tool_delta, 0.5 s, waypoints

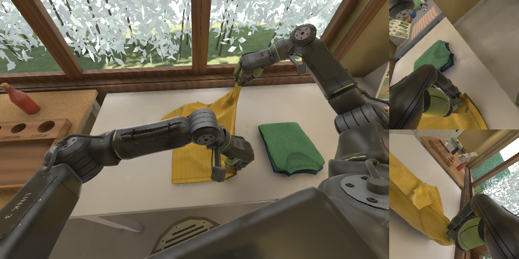R 174 366 514, -28 94 18, -96 -26 -11, 0, tips 15 33 124, 17 47 124, 4 45 124, -13 47 122, -27 49 109. L 127 464 208, 1 100 -1, -100 1 -8, 0, tips 15 -37 125, 21 -52 126, 5 -52 126, -12 -48 122, -28 -49 109. Base. Head -20 52. Camera 546, 0 79 61, 100 0 0

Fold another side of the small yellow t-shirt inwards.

R505460523498503500500t503517495i502490495m500497498r500500500l500501500 L500482518500500500500t505463480i498521490m500510495r500500500l500500500 B500500500
